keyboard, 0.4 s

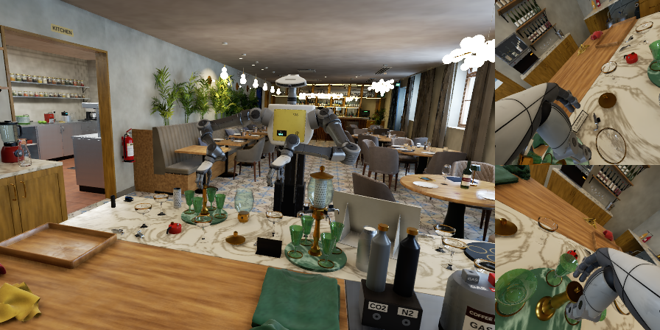R -248 500 1731, -1 100 1, -54 1 -84, 51, tips 13 17 134, 26 84 136, 7 84 135, -11 44 71. L 162 403 1496, 0 100 0, 66 0 75, 77, tips 11 -4 134, 26 -97 136, 7 -98 135, -11 -44 71. Base. Camera 702, 1 21 98, 100 -3 0

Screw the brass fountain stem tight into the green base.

R> w1 q36
